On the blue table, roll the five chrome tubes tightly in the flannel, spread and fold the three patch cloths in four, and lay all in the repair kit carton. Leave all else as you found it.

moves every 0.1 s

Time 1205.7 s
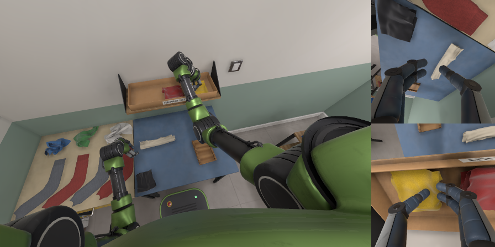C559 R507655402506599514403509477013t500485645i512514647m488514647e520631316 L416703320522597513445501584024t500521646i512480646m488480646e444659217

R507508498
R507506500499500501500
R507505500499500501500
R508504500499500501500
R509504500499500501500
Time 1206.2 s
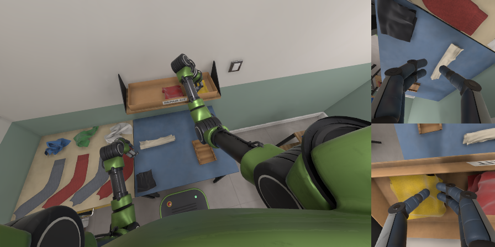C559 R510658402504599511403507477013t500485645i512514647m488514647e522632315 L416703320522597513445501584024t500521646i512480646m488480646e444659217

R509504501
R509502501
R508500501
R506496501500500499500
R504493501501500498500i500500499
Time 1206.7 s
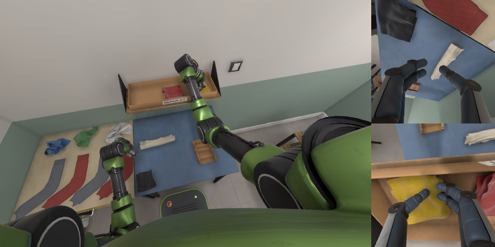C559 R514659403504599511403506477013t500485645i512514647m488514647e523632316 L416703320522597513445501584024t500521646i512480646m488480646e444659217

R502491500
R500490500502500498500
R498488500502498498500
R495487500502496497500i500500501
R490484500502494497500
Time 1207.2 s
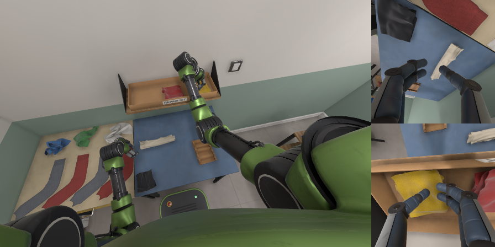C559 R513655403507599513404510475013t500485645i512514646m488514647e522631316 L416703320522597513445501584024t500521646i512480646m488480646e444659217

R485483500503494496500
R481482500503494497500
R479483499502494497500
R480484498502495497500
R481487498501496498500
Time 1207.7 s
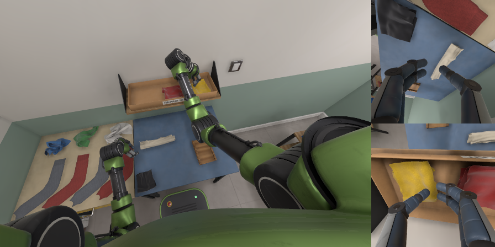C559 R505648404510598517407516467013t500485645i512514647m488514647e517629316 L416703320522597513445501584024t500521646i512480646m488480646e444659217

R485489498501497498500
R488492499501498499500
hold
R498498499
hold
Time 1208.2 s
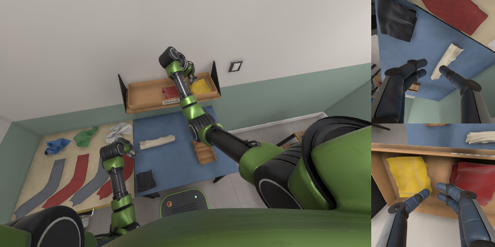C559 R501645404512598519408518465013t500485645i512514647m488514647e515627316 L416703320522597513445501584024t500521646i512480646m488480646e444659217

hold
R501496494500497500500t500492500i500508500m500508500 L501500497t500508500i500492500m500493500
R501492489500493500500t500483500i500516500m500517500 L502501494500501501500
R502488482500489499500t500480500i500520500m500520500 L503502490
R502485476500485499500 L505503487500502502500
R502486471499482499500 L505504485499502503500
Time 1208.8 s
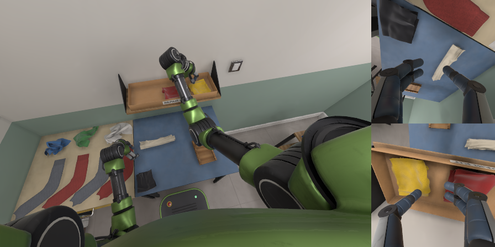C559 R501642399510597520413518455049t500466646i512532647m488532647e516632312 L416704317521597513446500584038t500528646i512473646m488473647e445659214

R502487469499480499500 L506505483499503503500
R502491468499479498500 L506506482499502503500
R501494467499479498500 L506506482499502503500
R500499464500479499500 L506507481499502503500
R500504461500479500500 L506508479499503503500
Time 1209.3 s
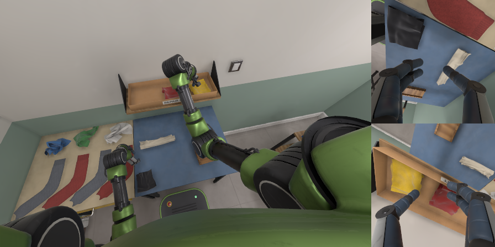C559 R501638385506598521432519430055t500464645i512535647m488535647e519641302 L419707310517598511449499586039t500529646i512472646m488473647e447658207

R499510459500479501500 L507509478499503503500
R499514458500479501500 L507509477499503503500
R497518460500479501500 L507509477499503503500
R496521464500479500500 L507510477499503503500
R493526469499480499500 L507512476499503504500
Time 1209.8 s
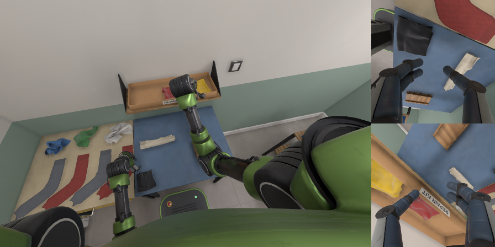C559 R503640371498597522454519413055t500464645i512535647m488535647e530648288 L424707303513599509453498588039t500529646i512472646m488473647e452651200

R491531474498480499500 L507513477499503504500
R489538479498482498500 L507513477499503503500
R489543483498484498500 L507512478499502503500
R489546485498486497500 L507512480499502502500
R489547487497487497500 L506511482499502502500
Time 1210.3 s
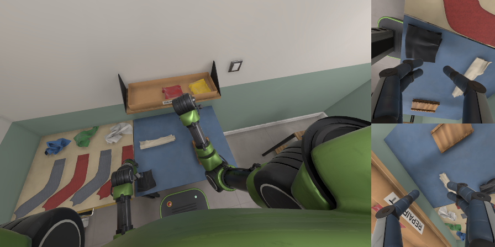C559 R498657361496598519483518403055t500464645i512535647m488535647e537654274 L427713293508599507457497590039t500529646i512472646m488473647e453648191

R489548489498488497500 L506512482499503502500
R489548490498488498500 L506512483499503502500
R489548492498488498500 L506512483499502502500
R489548493497488498500 L505512484499502503500
R489549496497490498500 L505513484
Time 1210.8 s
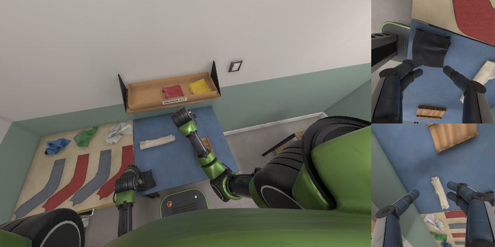C559 R493679357497599514501514401055t500464645i512535647m488535647e542655266 L429719286505600505460498592039t500529646i512472646m488473647e453645185

R488549498497492499500 L505513484500502502500
R488549500498493499500 L505514485500502502500
R487548501498494499500 L505514485500502502500
R487548503497494499500 L505514486500502502500
R487547505497494500500 L505514487500502502500
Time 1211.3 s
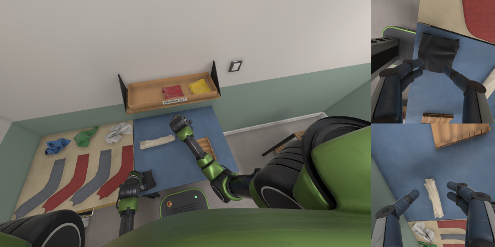C559 R487701358499600509513509401055t500464645i512535647m488535647e542655266 L431725280502600504463497593039t500529646i512472646m488473647e452642181

R488545507498494500500 L504514488499502502500
R490541508498495499500 L504513489499502502500
R492533507498496499500 L503510491
R494524506499497500500 L503507493500501501500
R496514503 L502504496
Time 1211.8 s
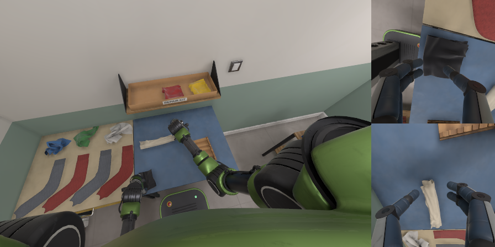C559 R483718361499600505520505402055t500464645i512535647m488535647e538654272 L432730275500600503466497594039t500529646i512472646m488473647e450641178

hold
hold
R501499499500500500500
hold
L500500499
L501504499
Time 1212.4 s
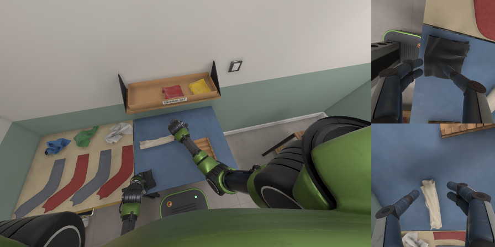C559 R482719361499600505520505402055t500464645i512535647m488535647e537654272 L433731275499600503466497594039t500529646i512472646m488473647e449641178

L501509498500501500500
L502515498500502500500
L502520497500502500500
L502522498500502500500
L502523498500502500500
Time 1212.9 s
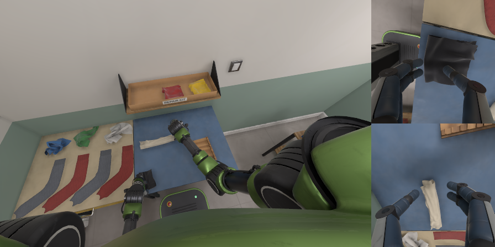C559 R482719361499600505520505402055t500464645i512535647m488535647e537654272 L433738274500600503468497595039t500529646i512472646m488473647e449642180

L501521498500502500500
L501519498
L501516499500501501500
L501515499500501501500
L501512499
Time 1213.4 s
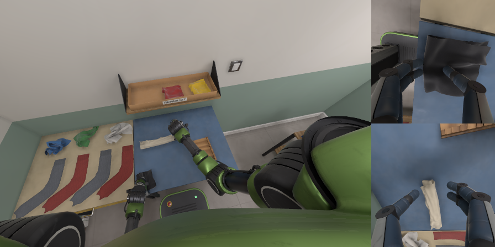C559 R482719361499600505520505402055t500464645i512535647m488535647e537654272 L433746274499600503470497595039t500529646i512472646m488473647e448644183

L501509499500501500500
L501505499
hold
hold
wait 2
L500500500t500495500i500504500m500504500
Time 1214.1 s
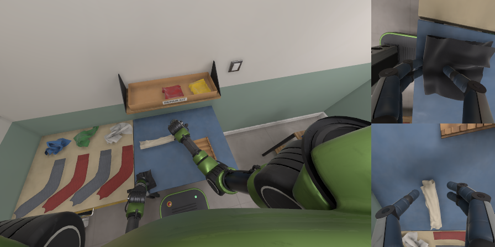C559 R482719361499600505520505402055t500464645i512535647m488535647e537654272 L433748274499600503471497596039t500529646i512472646m488473646e448645184

L499501502
L499501503t500495500i500504500m500505500
L499501503t500494500i500504500m500505500
L499500502t500495500i500504500
L499500502t500495500i500504500m500505500
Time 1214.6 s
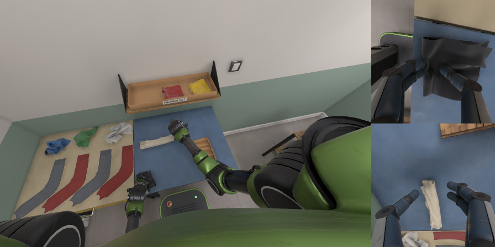C559 R482719361499600505520505402055t500464645i512535647m488535647e537654272 L433748276499600503471497596026t500521646i512478646m488479647e449645186

L500501502t500495500i500505500m500505500
L500501503t500495500i500505500m500505500
L499501503t500495500i500505500m500505500
L499501503t500495500i500505500m500506500
L499501502t500495500i500505500m500506500
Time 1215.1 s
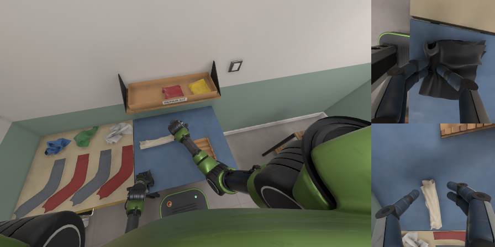C559 R482719361499600505520505402055t500464645i512535647m488535647e537654272 L432748277499600503471497596015t500515646i512483647m488484647e449646187

L500501503t500495500i500506500m500506500
L499501503t500495500i500506500m500507500
L499501503t500494500i500506499m500507499
Lt500494500i500507499m500508499
Lt500494500i500507499m500508499
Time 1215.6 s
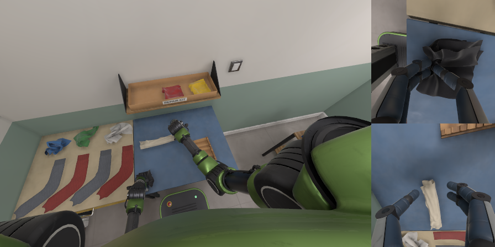C559 R482719361499600505520505402055t500464645i512535647m488535647e537654272 L432748278499600503471497596004t500509646i512488647m488488648e449647188

Lt500499500m500508499
Li500507499m500504498
Li500508499
L500502500
Lt500493497i500506497m500507497
Lt500483491i500513493m500515494
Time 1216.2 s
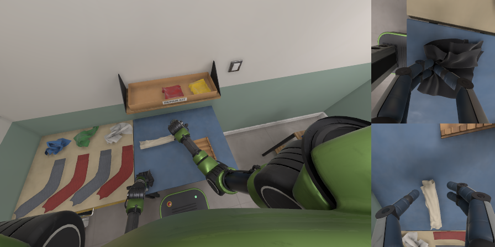C559 R482719361499600505520505402055t500464645i512535647m488535647e537654272 L432748279499600503471497596001t500510646i512492648m488490647e449647188

Lt500474484i500520488m500522489
Lt500472482i500523487m500524487
Lm500523488
Lt500473484
Lm500521489
hold
L500499500501500500500
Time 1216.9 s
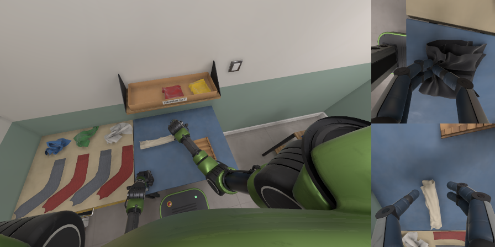C559 R482719361499600505520505402055t500464645i512535647m488535647e537654272 L432748279499600503471497596000t500507645i512491647m488494646e449647188

L500497500
L500493501502500500500
L500489501i500521489
L500486502502499500500t500476485
L500484503503499501500
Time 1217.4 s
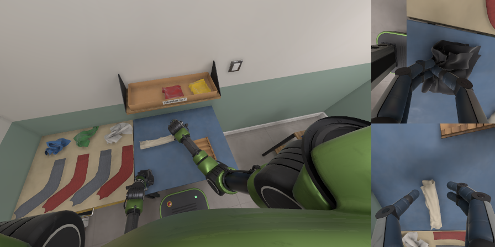C559 R482719361499600505520505402055t500464645i512535647m488535647e537654272 L432744279499600505470495595000t500505644i512494646m488494646e450646186

L500484503
L500485503503499501500
L500488502
L500491501
L500494501501500500500
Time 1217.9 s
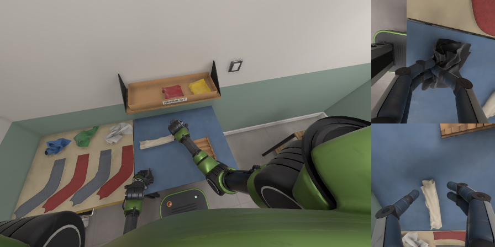C559 R482719361499600505520505402055t500464645i512535647m488535647e537654272 L432739281498600508469492595000t500505644i512495646m488494646e449645184

hold
hold
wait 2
L501501498
L501504498499500500500
L501507497
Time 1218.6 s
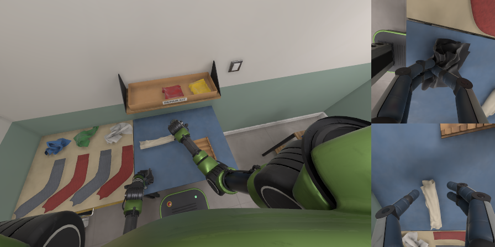C559 R482719361499600505520505402055t500464645i512535647m488535647e537654272 L432739281498600509469491595000t500505644i512495646m488494646e450644184

L501510497498501500500
L501512496498501499500
L501513495498501499500
L501512495498501499500
L501512495498501500500
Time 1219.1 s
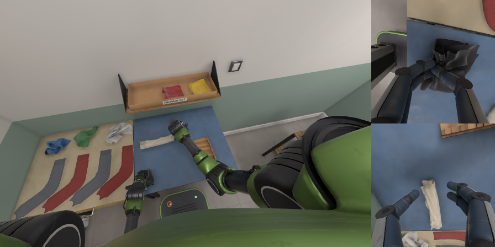C559 R482719361499600505520505402055t500464645i512535647m488535647e537654272 L432744279499600505471495595000t500505644i512495646m488494646e450645186

L501509496
L501507497499500500500
L501504498
hold
hold
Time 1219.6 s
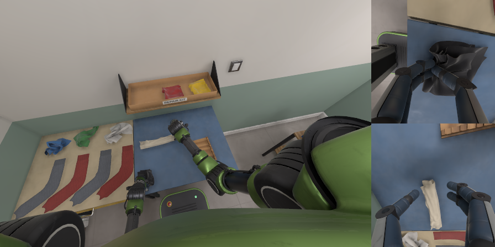C559 R482719361499600505520505402055t500464645i512535647m488535647e537654272 L432747278499600504471496596000t500505644i512495646m488494646e450646187

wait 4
L500501498t500487492i500510494m500510494
L501502497t500508499i500491499m500491499
L501502497t500520502i500480501m500478501
L501501497t500527502i500475501m500475501
L501501497t500527502
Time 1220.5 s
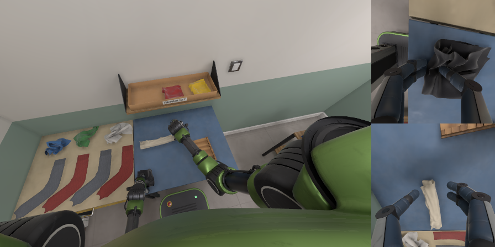C559 R482719361499600505520505402055t500464645i512535647m488535647e537654272 L432748277499600504471496596033t500525645i512475647m488475646e450646187

L501500496t500516500i500490500m500491500
Lt500503500i500497500m500498500
L501500497t500497500
L501500497
L501500496
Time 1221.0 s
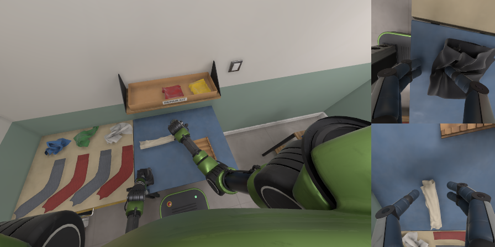C559 R482719361499600505520505402055t500464645i512535647m488535647e537654272 L432748276499600504471496596045t500532645i512470647m488470646e450646186

L501499496
hold
L501499497
L501496498
L501492498500499500500
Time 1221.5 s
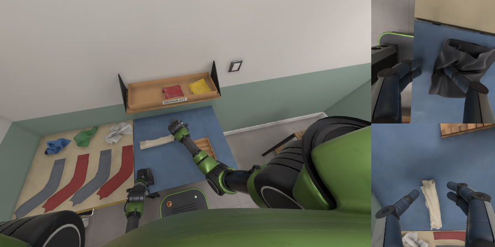C559 R482719361499600505520505402055t500464645i512535647m488535647e537654272 L432747275499600504471496596045t500532645i512470647m488470646e450645185

L501486499500498500500
L501482500500496500500
L501480501500492500500
L502479502500488499500
L503479505500485499500
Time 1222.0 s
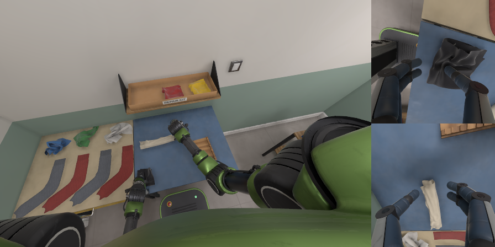C559 R482719361499600505520505402055t500464645i512535647m488535647e537654272 L433739276500600504461497592045t500532645i512470647m488470646e447644182

L504479508500483499500
L504480511500483500500
L505482512500484500500
L505485510500488500500
L504489508500491500500
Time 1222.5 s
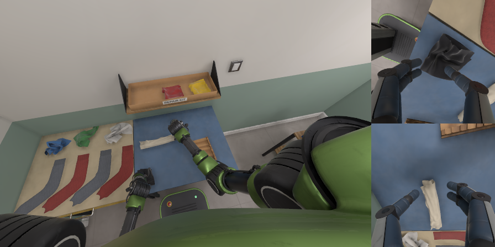C559 R482719361499600505520505402055t500464645i512535647m488535647e537654272 L435732280500600504441497581045t500532645i512470647m488470646e439645184

L503493504
hold
hold
hold
L501500501500497500500
L502500502501494500500
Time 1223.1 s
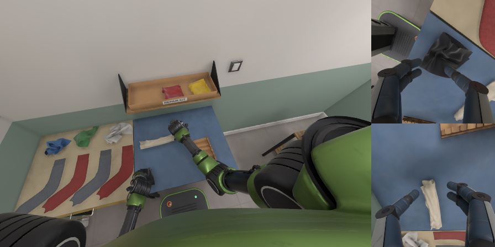C559 R482719361499600505520505402055t500464645i512535647m488535647e537654272 L435731281499600503438497578045t500532645i512470647m488470646e438645185

L503500504501489499500
L504500505501486498500
L505500506500482498500
L506500507500481498500
L505501507500480498500
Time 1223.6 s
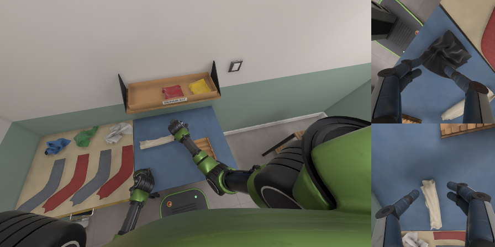C559 R482719361499600505520505402055t500464645i512535647m488535647e537654272 L437731284501600504422498563045t500532645i512470647m488470646e435648190

L505501507501479498500
L504502506501479498500
L505501506500479499500
L504501506500480499500
L504502506500480498500
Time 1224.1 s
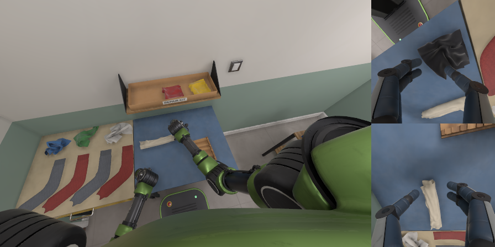C559 R482719361499600505520505402055t500464645i512535647m488535647e537654272 L438732287502600506407500536045t500532645i512470647m488470646e435650197

L503503505499479498500
L503503506499479498500
L503504505499479498500
L503505505499480498500
L502506504498480498500
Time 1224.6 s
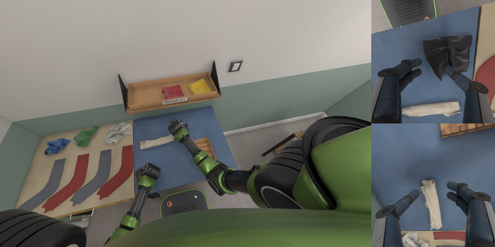C559 R482719361499600505520505402055t500464645i512535647m488535647e537654272 L440734289503600506400503505045t500532645i512470647m488470646e437653205

L502506504498480499500
L502506504499480499500
L502506504499482499500
L501505503499485498500
L501503501499489499500
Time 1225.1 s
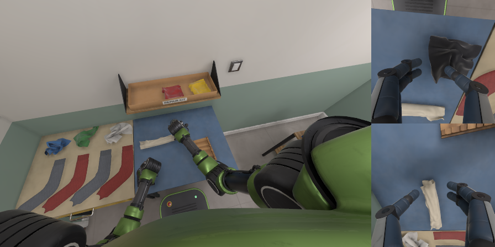C559 R479723359499600505521505402055t500464645i512535647m488535647e534658270 L437740289504600505403505478045t500532645i512470647m488470646e436658210

hold
L501500500500497500500
L500500499
L500500499
hold
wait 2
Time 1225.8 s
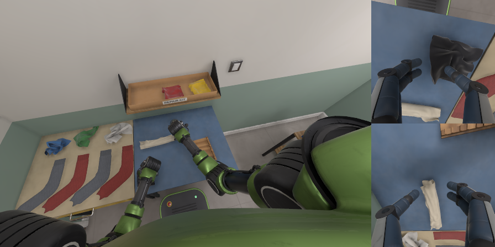C559 R479723359499600505521505402055t500464645i512535647m488535647e534658270 L437741290504600505405505471045t500532645i512470647m488470646e437659211

R500502497500502500500
R500505495500505500500
R499510492500509501500
R499513491500513501500
R498515490500515501500
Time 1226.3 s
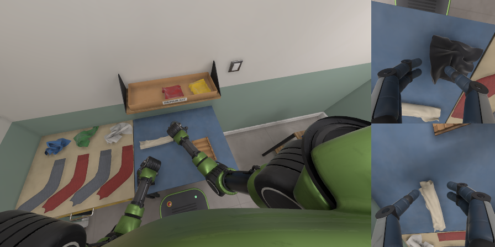C559 R478727357499600505509505401055t500464645i512535647m488535647e534658270 L437741290504600505405505471045t500532645i512470647m488470646e437659211

R498516489500515501500
R498513491500513501500
R499510493500510500500
R499505496
hold
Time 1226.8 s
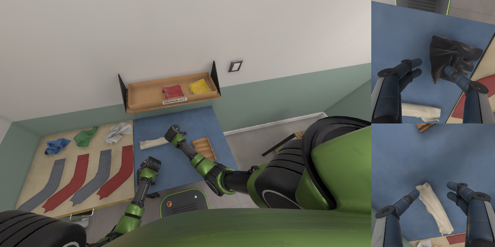C559 R478732354499600505494505400055t500464645i512535647m488535647e532657270 L437741290504600505405505471045t500532645i512470647m488470646e437659211

hold
hold
L501502499t500498500i500502500m500501500
L500504499499500501500t500490498i500508499m500507499
L500507498498500502500t500498500i500502500m500502500
L500509497497500503500t500489497i500509498m500509498
